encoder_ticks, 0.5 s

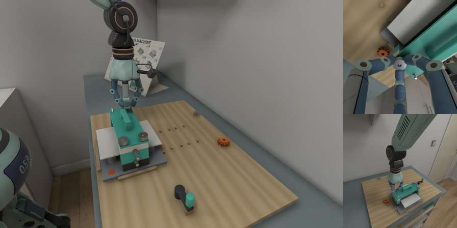R joints -5 20 121 -1 35 169, 404 35 973, -1 0 -100, -96 -29 1, 19, tips 0 -18 146, 15 9 147, -15 9 146. Torso joints 313. Base. Camera 308 -504 1237, 37 79 -49, 91 -41 3
1990,2272,3420,2035,2452,3976,19,0,-18,146,15,9,147,-15,9,146,313,0,0,2048

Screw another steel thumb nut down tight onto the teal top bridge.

1987,2270,3423,2030,2450,3752,30,0,-23,146,20,12,147,-20,11,147,313,0,0,2048
